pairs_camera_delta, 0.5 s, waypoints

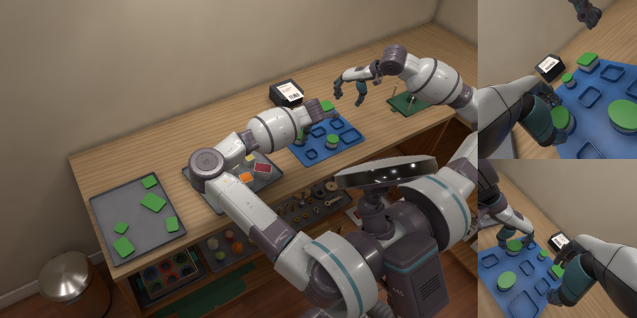R 441 -246 1593, 1 65 76, -77 -48 43, 61, tips 21 17 153, 34 98 155, 10 99 155. L 256 -109 1651, 1 65 76, 23 74 -64, 53, tips 21 -20 153, 34 -94 154, 9 -93 154. Base. Camera 1248, -1 -65 -76

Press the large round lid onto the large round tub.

R: position x=+0 y=+0 z=+0 grip=-1 thumb thumb_x=+0 thumb_y=-1 thumb_z=+0 index index_x=+0 index_y=+0 index_z=+0 middle middle_x=+0 middle_y=+1 middle_z=+0 | L: position x=+0 y=+8 z=+9 rotation rx=-0.1 ry=-0.5 rz=-0.5 grip=-18 thumb thumb_x=+3 thumb_y=-31 thumb_z=-7 index index_x=-1 index_y=+16 index_z=-3 middle middle_x=+0 middle_y=+16 middle_z=-4 | base forward=+0 left=+0 turn_left=+0.0
